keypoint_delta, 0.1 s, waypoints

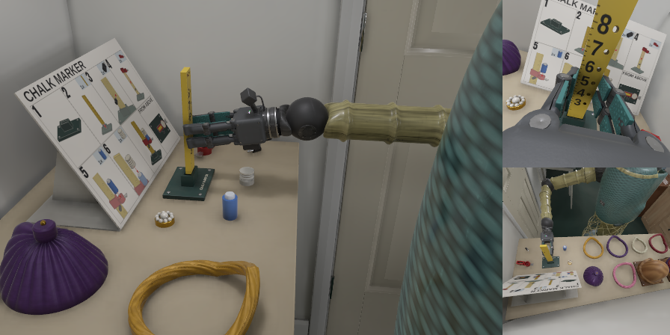R -110 386 887, -98 17 10, 10 -1 100, 35. Camera 518, 1 47 88, 100 -1 0

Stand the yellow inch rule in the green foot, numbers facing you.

R500504500503504535497504465
